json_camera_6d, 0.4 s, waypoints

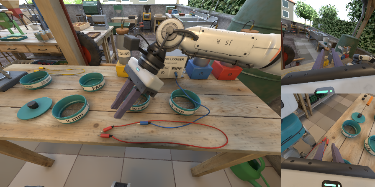R -78 55 327, -57 75 33, -44 -62 65, 30. L -351 -242 206, 68 -44 59, 70 11 -71, 30. Base. Camera 1216, 0 -72 -70
{"right": {"position": [-0.078, 0.055, 0.327], "rotation": [-0.694, -0.229, -0.683, -0.438, -0.619, 0.652], "gripper": 0.030}, "left": {"position": [-0.351, -0.242, 0.206], "rotation": [-0.242, -0.891, -0.383, 0.697, 0.115, -0.708], "gripper": 0.030}, "base": [0.000, 0.000, 0.000]}

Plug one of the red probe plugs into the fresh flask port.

{"right": {"position": [-0.080, 0.075, 0.342], "rotation": [-0.687, -0.219, -0.692, -0.454, -0.614, 0.646], "gripper": 0.030}, "left": {"position": [-0.351, -0.242, 0.206], "rotation": [-0.242, -0.891, -0.383, 0.696, 0.115, -0.709], "gripper": 0.030}, "base": [0.000, 0.000, 0.000]}
